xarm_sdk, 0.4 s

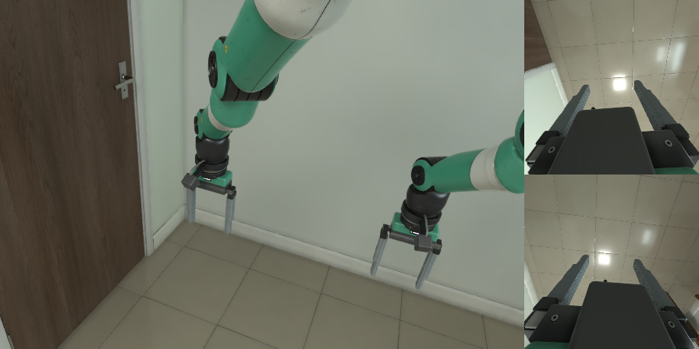R 335 26 982, 0 0 -100, 0 -100 0, 80. L 321 445 982, 0 0 -100, 0 -100 0, 80. Base. Camera -336 145 1548, 83 24 -51, 33 -94 10
right.set_servo_cartesian([334.5, 26.5, 982.0, -180.0, 0.0, 0.0])
right.set_gripper_position(850)
left.set_servo_cartesian([321.3, 445.3, 982.3, -179.9, -0.1, 0.0])
left.set_gripper_position(850)
base.move(0.0, 0.0, 0.0)

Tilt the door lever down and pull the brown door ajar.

right.set_servo_cartesian([335.0, 26.6, 982.3, -180.0, 0.0, 0.0])
left.set_servo_cartesian([321.7, 445.5, 982.6, -179.9, -0.1, 0.0])
base.move(80.4, 28.6, 1.6)
